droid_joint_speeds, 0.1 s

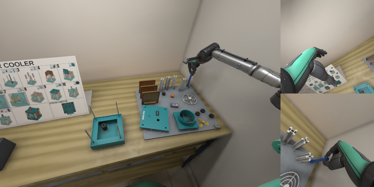R joints 74 60 -73 68 57 -53 15, 622 -495 142, -2 -26 -97, 100 -7 0, 1, tips 15 35 125, 16 56 126, 7 45 64, -10 42 58, -21 41 53. L joints 114 8 -52 53 54 -106 33, 580 69 566, 0 0 -100, -100 0 0, 96, tips 15 12 123, 21 -106 124, 4 -106 125, -13 -107 122, -28 -104 102. Torso joints 310. Base. Head -14 41. Camera 109 -20 549, 69 -18 -70, -23 -97 1

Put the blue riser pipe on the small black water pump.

[0.07, 0.03, 0.04, 0.05, 0.02, -0.11, -0.04, 1.00, 0.000, 0.000, 0.000, 0.000, 0.000, 0.000, 0.000, 0.000, 0.000, 0.000, 0.000, 0.000, 0.000, 0.000, 0.000, 0.00, 0.00, 0.00, 0.01, 0.00, 0.00, 0.00, 0.00, 0.000, 0.000, 0.000, 0.000, 0.000, 0.000, 0.000, 0.000, 0.000, 0.000, 0.000, 0.000, 0.000, 0.000, 0.000, 0.000, 0.000, 0.000, 0.00, 0.00, 0.00]
